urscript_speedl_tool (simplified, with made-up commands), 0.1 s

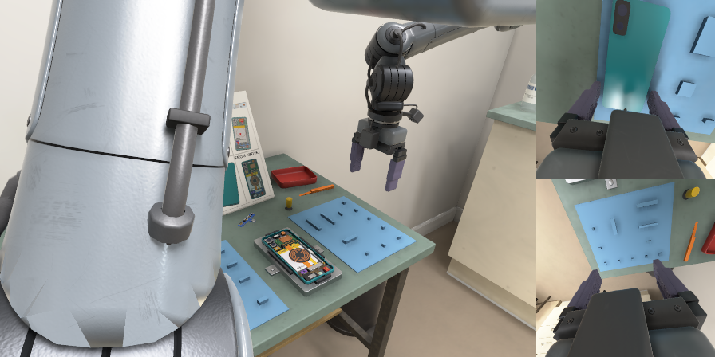R 251 373 731, 0 100 1, -57 -1 82, 94. L -162 502 410, -9 99 13, 82 0 57, 86. Base. Camera 521, 2 47 88, 100 -4 0

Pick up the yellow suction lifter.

right: speedl(in_tool([0.000, 0.000, 0.000, 0.00, 0.00, 0.00]), a=5)
right: rq_move(0)
left: speedl(in_tool([0.000, 0.000, 0.000, 0.00, 0.00, 0.00]), a=5)
left: rq_move(22)
set_base([0.000, 0.000, 0.00])
